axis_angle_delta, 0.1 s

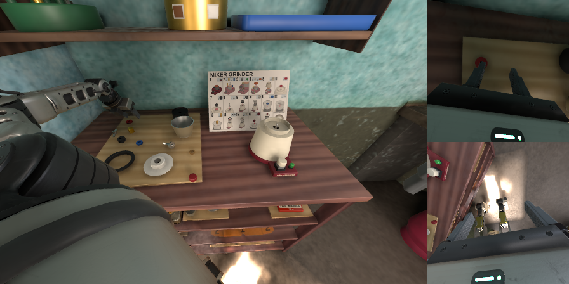R 377 -145 257, 0 0 -100, 0 -100 0, 110. L 298 773 63, 41 30 -86, 60 -80 0, 53. Head 42 42. Camera 103 56 435, 56 50 -66, 66 -75 0

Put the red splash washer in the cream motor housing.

right position: 0.0 0.0 0.0; rotation: -0.31 0.10 -0.94 0.1
left position: -1.3 3.3 -0.9; rotation: -0.07 0.08 0.99 4.5
head: -0.1 0.0
